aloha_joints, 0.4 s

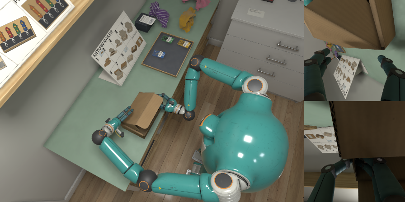R joints 82 36 -111 119 -17 -111 35, 501 -106 960, 100 -9 -1, 9 100 2, 0, tips 0 -8 144, 12 6 145, -12 7 146. L joints 70 35 -32 52 103 -82 -100, 607 87 991, 1 -78 -62, 50 54 -67, 116, tips 0 67 145, 12 -66 147, -12 -66 147. Torso joints 485. Base. Camera 228 366 2032, 23 -37 -90, -90 -43 -5
[1.221, 0.611, -0.554, 0.916, 1.791, -1.429, -1.738, 0.92, 0.000, 0.067, 0.145, 0.012, -0.066, 0.147, -0.012, -0.066, 0.147, 1.438, 0.627, -1.929, 2.069, -0.299, -1.942, 0.603, 0.00, 0.000, -0.008, 0.144, 0.012, 0.006, 0.145, -0.012, 0.007, 0.146, 0.485, 0.000, 0.000, 0.000]

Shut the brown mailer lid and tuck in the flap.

[1.174, 0.548, -0.587, 0.959, 1.730, -1.346, -1.701, 0.87, 0.000, 0.062, 0.146, 0.012, -0.063, 0.147, -0.012, -0.064, 0.147, 1.438, 0.628, -1.928, 2.068, -0.298, -1.941, 0.604, 0.00, 0.000, 0.013, 0.133, 0.012, -0.007, 0.139, -0.012, -0.010, 0.137, 0.485, 0.000, 0.000, 0.000]
